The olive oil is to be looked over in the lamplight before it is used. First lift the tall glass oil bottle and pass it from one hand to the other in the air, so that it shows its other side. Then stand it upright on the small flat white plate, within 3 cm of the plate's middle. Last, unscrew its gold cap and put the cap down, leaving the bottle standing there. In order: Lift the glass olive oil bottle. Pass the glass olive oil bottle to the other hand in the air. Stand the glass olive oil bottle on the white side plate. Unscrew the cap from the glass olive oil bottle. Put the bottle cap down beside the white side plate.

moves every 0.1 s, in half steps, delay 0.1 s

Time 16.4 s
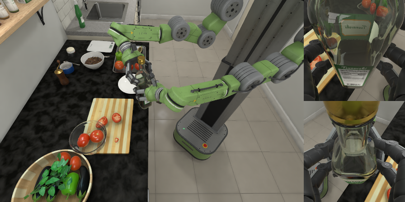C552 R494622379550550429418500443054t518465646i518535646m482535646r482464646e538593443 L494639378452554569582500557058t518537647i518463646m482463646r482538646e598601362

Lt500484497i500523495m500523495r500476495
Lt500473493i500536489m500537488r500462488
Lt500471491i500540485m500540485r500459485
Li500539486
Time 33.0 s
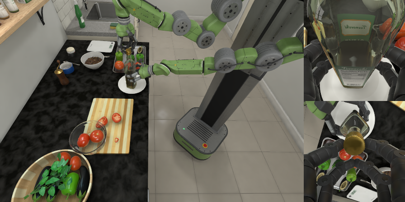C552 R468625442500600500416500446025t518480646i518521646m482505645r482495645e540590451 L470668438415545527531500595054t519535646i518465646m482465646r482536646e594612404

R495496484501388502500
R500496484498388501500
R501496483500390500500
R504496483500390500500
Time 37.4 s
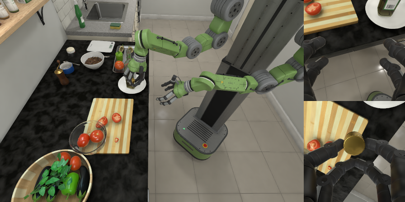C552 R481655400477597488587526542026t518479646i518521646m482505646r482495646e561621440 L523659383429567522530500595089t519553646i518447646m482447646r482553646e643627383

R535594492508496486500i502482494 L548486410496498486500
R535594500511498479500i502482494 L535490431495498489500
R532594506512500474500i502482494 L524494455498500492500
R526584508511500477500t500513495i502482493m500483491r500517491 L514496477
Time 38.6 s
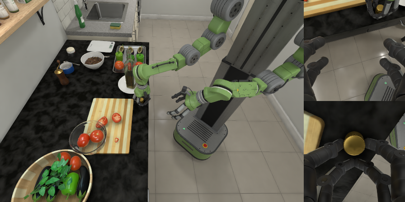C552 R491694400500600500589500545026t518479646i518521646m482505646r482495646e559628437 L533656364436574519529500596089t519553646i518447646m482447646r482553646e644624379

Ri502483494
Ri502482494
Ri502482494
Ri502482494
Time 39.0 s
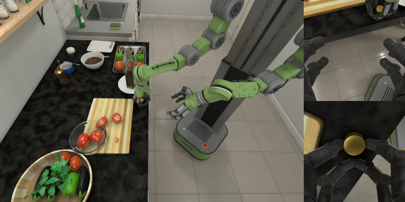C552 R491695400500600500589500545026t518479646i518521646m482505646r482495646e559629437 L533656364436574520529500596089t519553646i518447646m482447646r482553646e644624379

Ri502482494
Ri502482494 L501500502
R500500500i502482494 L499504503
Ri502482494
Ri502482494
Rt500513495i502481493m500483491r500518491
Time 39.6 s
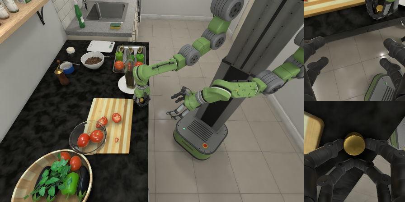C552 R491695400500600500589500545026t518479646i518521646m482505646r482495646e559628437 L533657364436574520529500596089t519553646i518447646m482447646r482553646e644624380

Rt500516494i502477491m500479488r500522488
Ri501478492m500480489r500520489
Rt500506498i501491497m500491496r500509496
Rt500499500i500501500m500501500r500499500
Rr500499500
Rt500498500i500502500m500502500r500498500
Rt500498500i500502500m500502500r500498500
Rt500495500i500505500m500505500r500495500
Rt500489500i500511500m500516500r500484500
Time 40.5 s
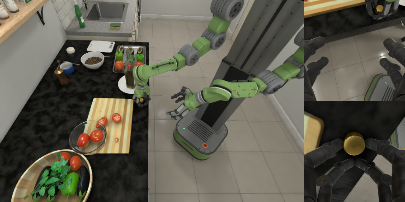C552 R491695400500600500589500545032t518476646i518524646m482508646r482492646e559628437 L533657364436574520529500596089t519553646i518447646m482447646r482553646e644624380

Rt500488500i500513500m500520500r500479500
Rt500489500i500512500m500517500
Rt500497500i500509500m500513500r500486500
R503494501t500503500m500509500r500491500
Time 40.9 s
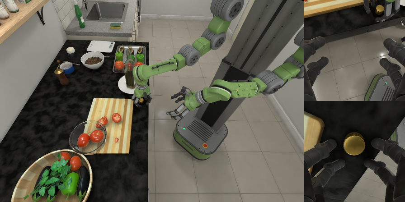C552 R491695400500600500589500545057t518464646i518537646m482527646r482473646e559628437 L533657364436574520529500596089t519553646i518447646m482447646r482553646e644624380

R503484501t500507500
R503468501t500507500i500497501m500501501r500500501
R503452501i500493501m500497501r500503501
R502434499499500503500i500491500r500504500
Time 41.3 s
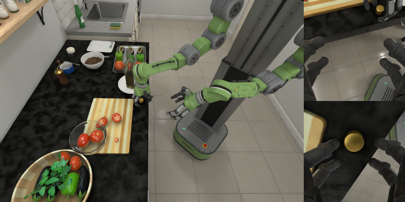C552 R491690400500600500589500545052t518470646i518538646m482532646r482468646e559628437 L532657364436574520529500596089t519553646i518447646m482447646r482553646e644624380

R501418494499500506500i500492500m500497500
R502420485492500514500i500494500r500502500
R500430474487500524500
R500444469484500528500
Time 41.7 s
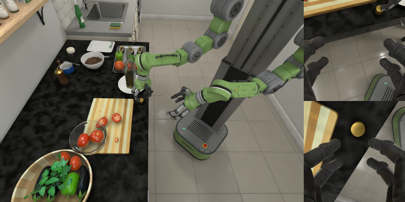C552 R491675398492600496589509545041t518472646i518529647m482529647r482471646e561624438 L533657364436574520529500596089t519553646i518447646m482447646r482553646e644624380

R501454467484500528500
R500464474486500527500
R501470478489500523500
R501478486492500514500
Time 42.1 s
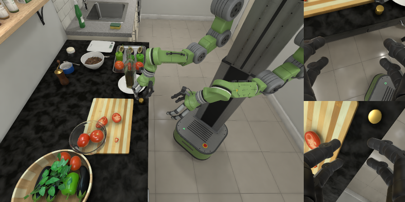C552 R490666391472595486585531543040t518472646i518528647m482529647r482472647e569627440 L533657364436574520529500596089t519553646i518447646m482447646r482553646e644624380

R501486490495500508500
R501492494498500504500
R502498499499500503500
hold
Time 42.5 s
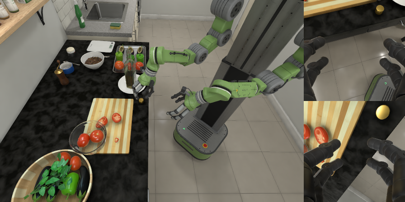C552 R489663389467593483583537542040t518472646i518528647m482529647r482472647e571628441 L533657364436574520529500596089t519553646i518447646m482447646r482553646e644624379

hold
hold
hold
R503498501
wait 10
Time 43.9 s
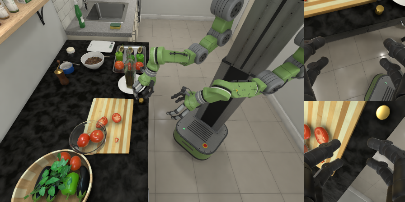C552 R489663389467593483583537542040t518472646i518528647m482529647r482472647e571628441 L533657364436574520529500596089t519553646i518447646m482447646r482553646e644624380

done
